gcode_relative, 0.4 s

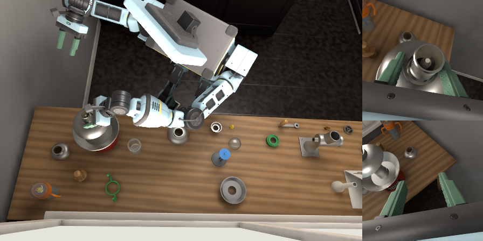R 458 -397 1159, 75 2 -67, 3 -100 0, 55. L 640 -170 1077, 43 -61 -67, -81 -59 2, 58. Base. Camera 788 275 2013, -35 -11 -93, -51 85 9

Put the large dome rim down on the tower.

T2 G91 G1 X0.1 Y-0.6 Z-49.5 A0.0 B0.0 C0.0 S43.0
